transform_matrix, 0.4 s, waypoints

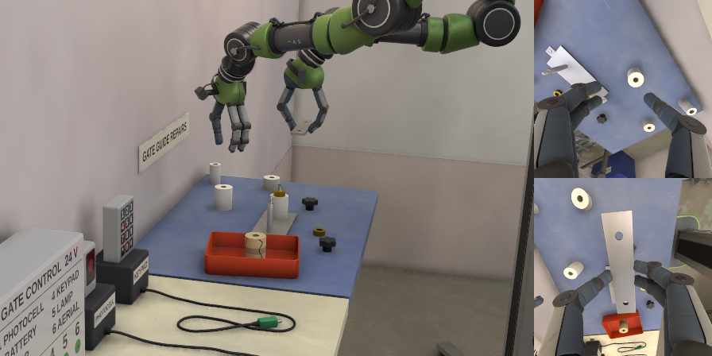R 435 -150 197, -3 0 -100, -100 0 3, 25, tips 0 -21 145, 12 21 145, -12 20 145. L 588 -60 166, -2 2 -100, 70 -72 -3, 58, tips 0 38 145, 12 -37 146, -12 -37 147. Base. Camera 161 1812 633, 17 -95 -27, -98 -19 4
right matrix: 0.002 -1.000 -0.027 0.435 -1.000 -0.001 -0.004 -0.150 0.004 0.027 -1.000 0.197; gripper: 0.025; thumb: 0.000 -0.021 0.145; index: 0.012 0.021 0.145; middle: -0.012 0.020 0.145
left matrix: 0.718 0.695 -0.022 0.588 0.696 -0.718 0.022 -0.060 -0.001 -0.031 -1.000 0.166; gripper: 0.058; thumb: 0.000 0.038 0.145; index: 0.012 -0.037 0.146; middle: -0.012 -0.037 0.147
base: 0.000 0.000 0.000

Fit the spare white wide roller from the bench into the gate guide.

right gripper: 0.010; thumb: 0.000 0.009 0.131; index: 0.012 -0.005 0.134; middle: -0.012 -0.005 0.134
left matrix: 0.719 0.695 -0.019 0.601 0.695 -0.719 0.018 -0.093 -0.001 -0.026 -1.000 0.175; index: 0.012 -0.038 0.146
